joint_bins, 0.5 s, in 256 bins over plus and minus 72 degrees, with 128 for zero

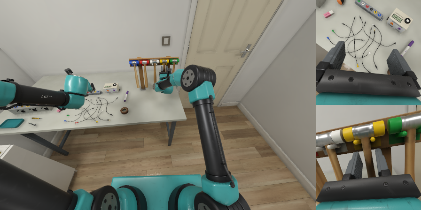R joints -15 59 84 3 -72 157, 864 -74 238, 92 7 38, 7 -100 0, 32. L joints 15 10 130 -121 32 118, 567 445 260, 61 44 -66, 53 -84 -7, 94. Camera 49 -2 680, 67 -2 -74, -2 -100 0

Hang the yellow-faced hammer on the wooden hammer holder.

128 122 141 129 123 128 193 128 128 128 128 128 128 255
